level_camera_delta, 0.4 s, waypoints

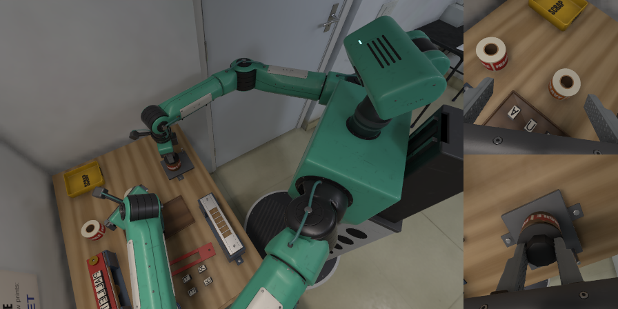R -232 735 477, 0 100 0, -30 0 95, 32. L -330 668 247, -59 74 32, 46 -1 89, 110. Base. Camera 823, 1 83 55, 100 -1 0

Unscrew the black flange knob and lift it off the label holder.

R501500499500548500511 L500500500 B500500500
